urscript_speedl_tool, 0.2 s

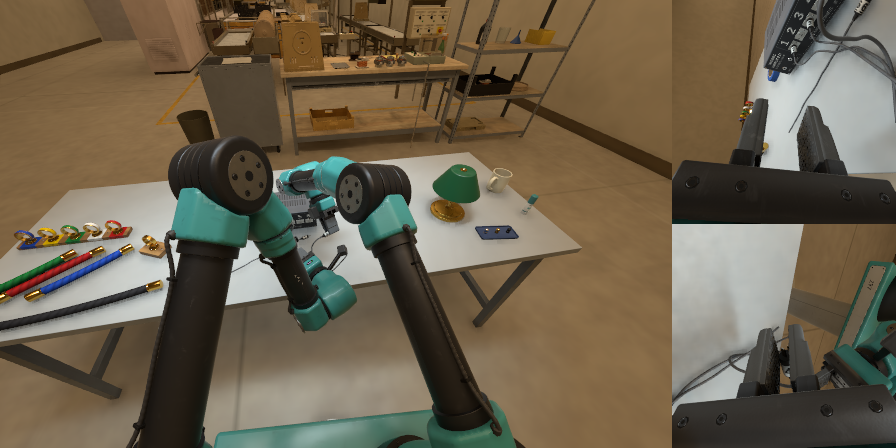R -14 586 590, 37 76 -53, 46 -65 -60, 12. L -107 590 472, -57 20 79, 25 97 -6, 30. Camera 1506, 0 69 72, 100 0 0

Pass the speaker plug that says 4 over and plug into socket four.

speedl(in_tool([-0.036, 0.035, 0.007, -0.18, -0.05, 0.09]), a=5) # right
rq_move(254) # right
speedl(in_tool([0.116, 0.017, -0.047, 0.31, 0.50, 0.31]), a=5) # left
rq_move(173) # left
